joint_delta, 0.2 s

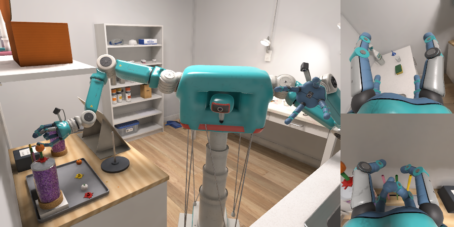R joints 60 107 -106 102 -20 -52 -79, 414 -758 258, 72 -67 -19, -57 -42 -71, 9, tips 0 -39 123, 19 0 123, 0 -17 79, -18 0 123. L joints 41 51 -8 132 -131 56 -41, 492 177 489, 79 -61 -7, -55 -76 34, 126, tips 0 73 123, 73 0 123, 0 -73 123, -73 0 123. Torso joints 471. Base. Camera 1153 -107 674, -93 -13 -34, -14 99 1

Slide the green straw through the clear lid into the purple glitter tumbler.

R503498504496501507486499t500500500i500500500m500500500r500500500 B500500500
